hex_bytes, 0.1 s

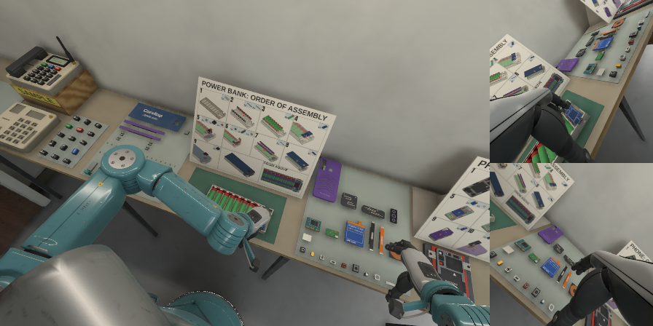R 382 613 76, 0 100 0, 33 0 94, 96, tips 15 -12 123, 21 106 124, 4 106 125. L 64 710 200, -2 100 -3, -65 -4 -76, 72, tips 15 12 123, 15 -106 124, 6 -44 74. Base. Camera 1620, 4 86 52, 100 -5 0

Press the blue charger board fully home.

8008008008008008000008008008008008008008008008008038168407F981079D3FB800800800800800800800800800800800800
